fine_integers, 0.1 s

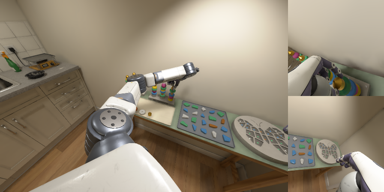R 477 30 424, 0 0 -100, 100 0 0, 96, tips 15 -12 123, 21 106 124, 4 106 125, -13 107 122, -28 104 102. L 591 534 165, 1 -1 -100, -2 -100 0, 6, tips 2 -32 124, 28 -60 126, 7 -45 69, -10 -42 62, -22 -40 56. Base. Head 63 40. Camera 89 75 609, 35 68 -64, 89 -46 0
47713,3046,42360,-22219,-22200,0,9600,1494,-1202,12307,2112,10563,12425,395,10632,12533,-1255,10667,12163,-2814,10435,10223,59095,53362,16531,31365,-268,92,564,222,-3199,12391,2781,-6020,12589,688,-4506,6895,-974,-4221,6205,-2167,-4022,5647,0,0,0,10937,6941

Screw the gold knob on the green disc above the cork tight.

47720,3076,42348,-22219,-22203,9,9600,1492,-1200,12307,2112,10562,12425,393,10631,12533,-1256,10666,12164,-2815,10434,10224,59088,53385,16507,31364,-280,88,198,-116,-3238,12392,3009,-5882,12491,682,-4512,6825,-976,-4219,6207,-2143,-4024,5658,-11,-19,1,10924,6933
